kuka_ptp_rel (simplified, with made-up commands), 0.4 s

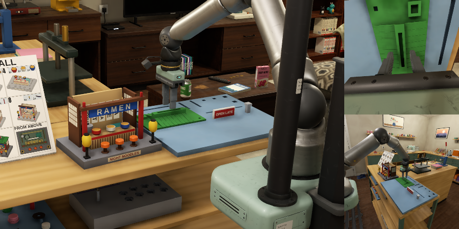R joints 20 47 34 88 -30 54 -67, 622 27 75, -1 0 -100, 100 0 -1, 36. Torso joints 579. Base. Camera -898 950 701, 80 -49 -35, -51 -86 4

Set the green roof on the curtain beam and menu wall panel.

PTP_REL {A1 -0.25, A2 0.69, A3 -0.43, A4 -0.22, A5 -0.12, A6 -0.45, A7 0.41}
